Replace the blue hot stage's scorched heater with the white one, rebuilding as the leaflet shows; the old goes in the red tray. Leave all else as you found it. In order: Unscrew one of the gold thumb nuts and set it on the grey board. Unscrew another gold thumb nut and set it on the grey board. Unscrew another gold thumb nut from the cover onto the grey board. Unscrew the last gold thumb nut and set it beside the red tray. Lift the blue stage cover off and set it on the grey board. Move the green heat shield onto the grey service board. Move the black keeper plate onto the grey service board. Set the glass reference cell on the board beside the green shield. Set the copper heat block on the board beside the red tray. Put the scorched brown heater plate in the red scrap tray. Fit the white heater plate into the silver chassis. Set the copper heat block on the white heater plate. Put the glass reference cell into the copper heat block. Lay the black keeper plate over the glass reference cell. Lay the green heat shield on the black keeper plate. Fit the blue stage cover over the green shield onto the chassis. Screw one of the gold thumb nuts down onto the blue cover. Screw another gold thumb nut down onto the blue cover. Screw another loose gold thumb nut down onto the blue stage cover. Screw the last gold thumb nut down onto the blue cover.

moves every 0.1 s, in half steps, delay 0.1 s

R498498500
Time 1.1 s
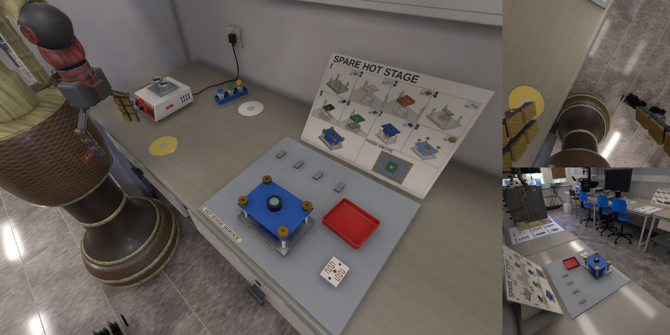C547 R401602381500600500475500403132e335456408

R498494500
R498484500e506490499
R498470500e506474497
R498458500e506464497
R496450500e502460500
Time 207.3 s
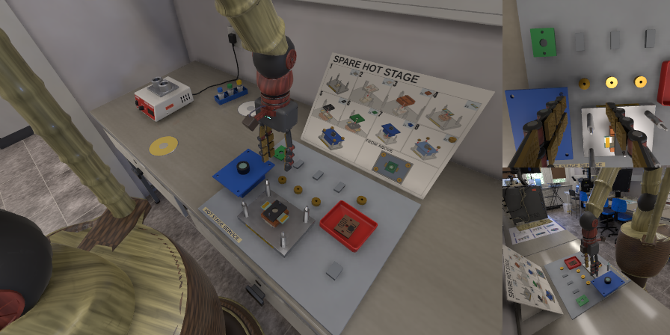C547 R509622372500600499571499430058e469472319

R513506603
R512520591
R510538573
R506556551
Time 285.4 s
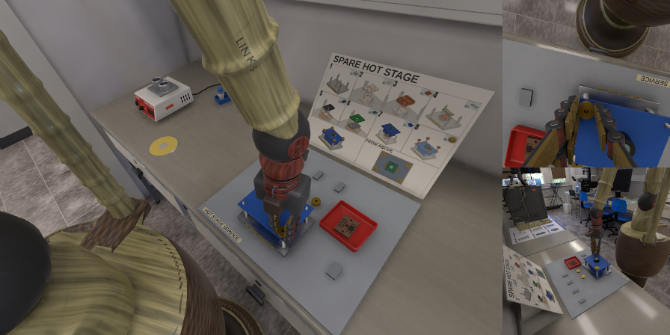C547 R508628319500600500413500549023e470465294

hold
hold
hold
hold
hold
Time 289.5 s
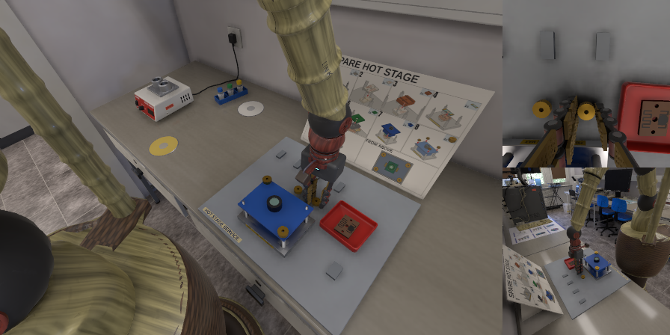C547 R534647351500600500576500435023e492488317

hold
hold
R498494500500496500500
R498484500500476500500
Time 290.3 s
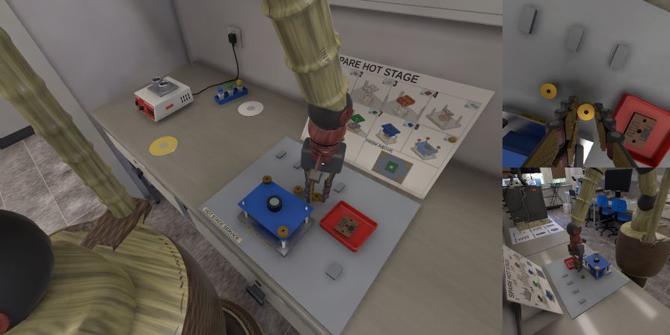C547 R534640351501600501597499474022e489484315

R489416485498390500500
R484426477498390500500
R479448468498388502500
R473472460498388502500
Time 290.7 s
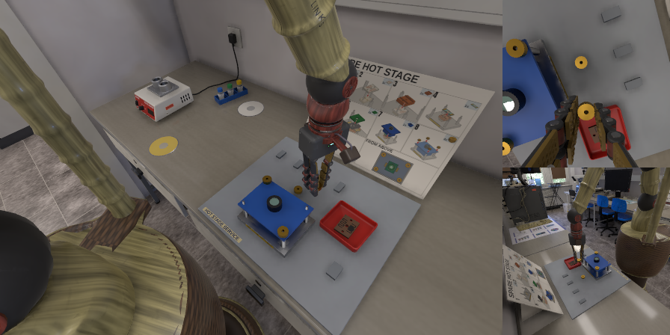C547 R531624347501600500584499554022e481473308

R472486455500388500500
R470494455500388500500
R473498460500392500500
R482508472500412500500
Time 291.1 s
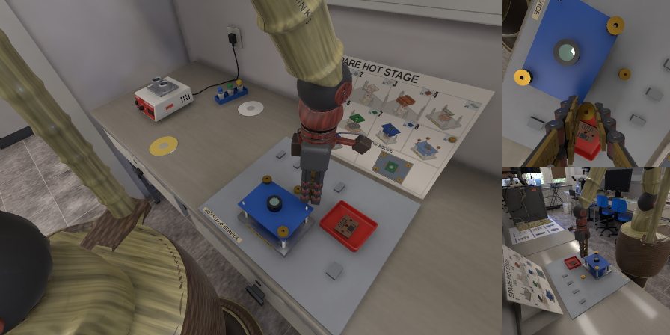C547 R526622338500600500516500599022e476468302

R489514485498436500500
R493512493498466500500
hold
R498496498500498500500
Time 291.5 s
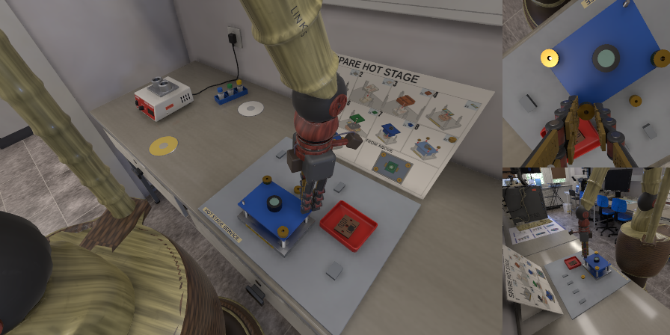C547 R524625335500600500477500597022e476468301

R498494498
hold
hold
R498500500
R496504500
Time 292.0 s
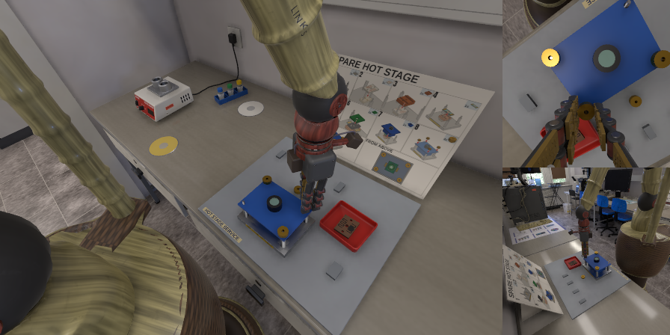C547 R524625335500600500476500597022e476468301

R496506498
R498506498
R498506498
R498506500
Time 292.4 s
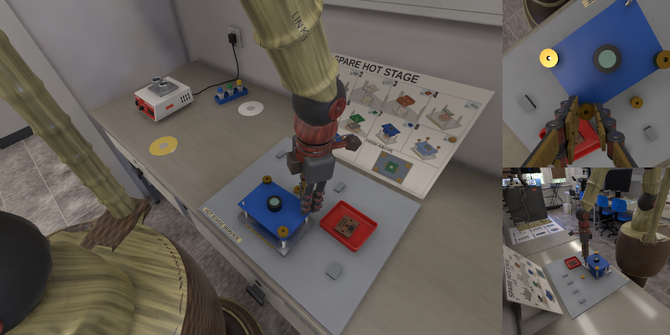C547 R524627335500600500476500597022e477469302

R498502500
hold
hold
R498498500500548500500
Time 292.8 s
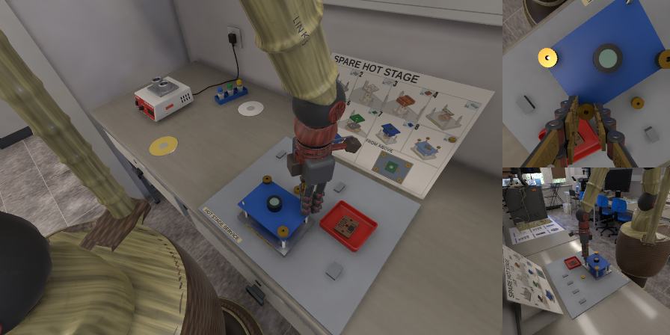C547 R524627335500600500476500597022e478470302

R498500500502596500500
R498500500502614500500
R498498500500616500500
R498498500500618500500
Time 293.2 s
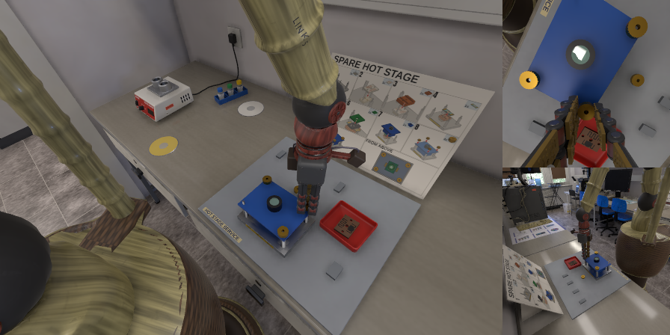C547 R524628335500600500532500595022e478470302

R498498500500618500500
R498498500500616500500
R498498500500614500500
R498498500500616500500
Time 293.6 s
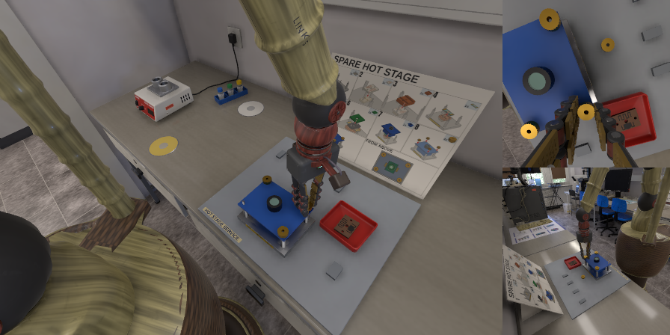C547 R524628335500600500593500536022e478470302

R498498500500616500500
R498498498500616500500
R498498498500616500500
R498498498500616500500
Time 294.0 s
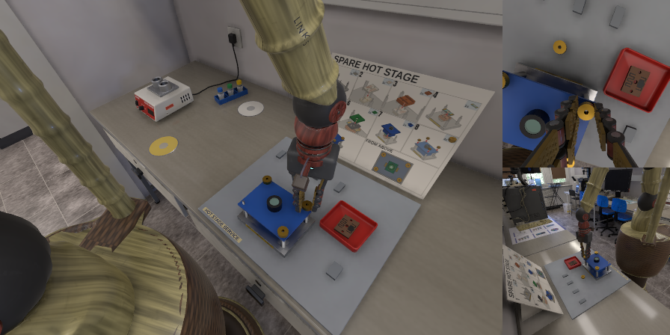C547 R524628335500600500588500452022e478470302

R498498498500616500500
R498498498500616498500
R496498500500616498500
R498498500500616500500
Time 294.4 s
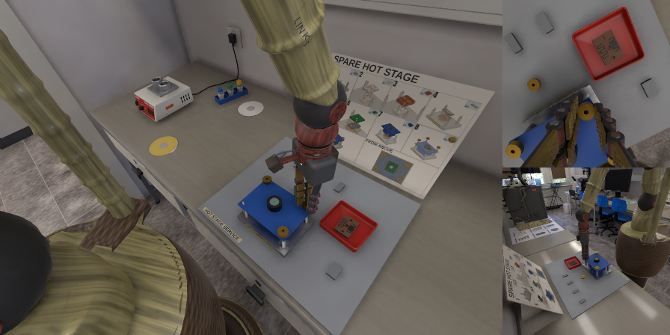C547 R524628335500600500520500402022e478470302

R498498500500616500500
R496498500500616500500
R496498500500616500500
R496498500500616500500
